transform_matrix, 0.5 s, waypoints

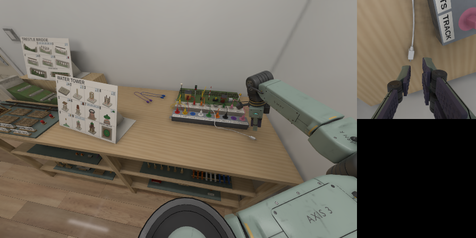R 716 -312 92, 0 -34 -94, 93 -36 13, 18. Base. Camera 238 13 532, 72 11 -68, 15 -99 0
matrix: 0.378 0.926 0.000 0.716 0.871 -0.356 -0.340 -0.312 -0.314 0.129 -0.941 0.092; gripper: 0.018
base: 0.000 0.000 0.000

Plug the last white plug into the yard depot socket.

matrix: 0.524 0.840 -0.141 0.716 0.586 -0.476 -0.655 -0.307 -0.618 0.261 -0.742 0.031
